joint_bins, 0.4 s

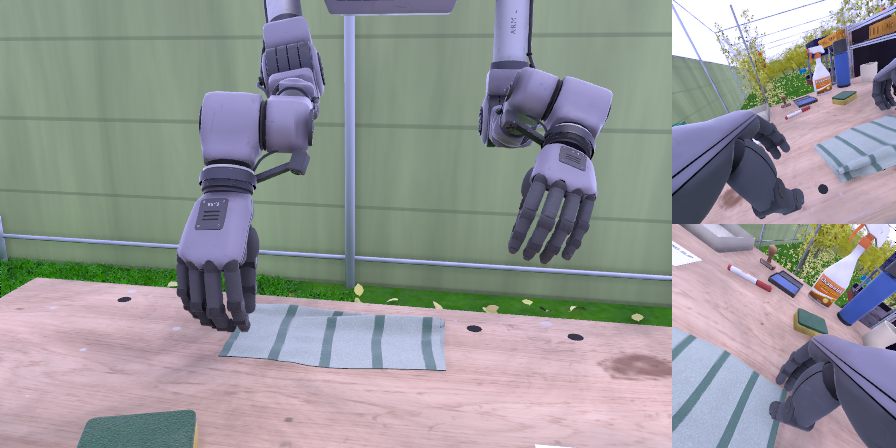R joints 38 -14 49 -14 -59 15, 661 -127 47, -14 9 -99, 99 -7 -14, 22, tips 15 28 124, 22 66 125, 5 66 126, -12 66 122, -32 66 109. L joints 5 0 105 20 -58 2, 553 194 108, 23 -36 -90, -97 1 -25, 50, tips 15 -14 124, 23 -80 125, 5 -79 125, -14 -80 122, -35 -79 110. Torso joints 593. Base. Camera 1321 81 359, -95 -14 -29, -14 99 -1

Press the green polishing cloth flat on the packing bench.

125 138 137 140 123 119 60 128 128 128 128 128 128 128 128 128 128 128 128 128 128 128 128 127 128 128 128 128 134 128 128 128 128 128 128 128 128 128 128 128 128 128 128 128 128 129 149 128
